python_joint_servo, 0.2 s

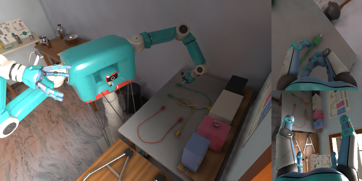R joints 51 69 18 120 -62 91 -92, 339 -260 501, 38 76 -53, 92 -37 12, 126, tips 0 -73 123, 72 0 123, 0 72 123, -72 0 123. L joints 70 86 -108 87 118 -82 17, 266 526 50, -58 -15 -80, -77 -19 60, 0, tips 0 -15 98, 22 0 124, 0 15 76, -21 0 124. Torso joints 455. Base. Camera 884 -272 834, -65 38 -65, 57 81 -10
right.servo_j([0.889, 1.208, 0.311, 2.099, -1.077, 1.582, -1.607])
right.gripper.move(0.126)
right.move_thumb(0.000, -0.073, 0.123)
right.move_index(0.072, 0.000, 0.123)
right.move_middle(0.000, 0.072, 0.123)
right.move_ring(-0.072, 0.000, 0.123)
left.servo_j([1.213, 1.498, -1.879, 1.522, 2.062, -1.434, 0.289])
left.gripper.move(0.000)
left.move_thumb(0.000, -0.015, 0.098)
left.move_index(0.022, 0.000, 0.124)
left.move_middle(0.000, 0.015, 0.076)
left.move_ring(-0.021, 0.000, 0.124)
torso.move(0.455)
base.move(0.000, 0.000, 0.000)

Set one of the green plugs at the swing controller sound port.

left.servo_j([1.184, 1.496, -1.883, 1.536, 2.053, -1.398, 0.292])
left.move_thumb(0.000, -0.024, 0.085)
left.move_middle(0.000, 0.017, 0.079)
left.move_ring(-0.022, 0.000, 0.123)
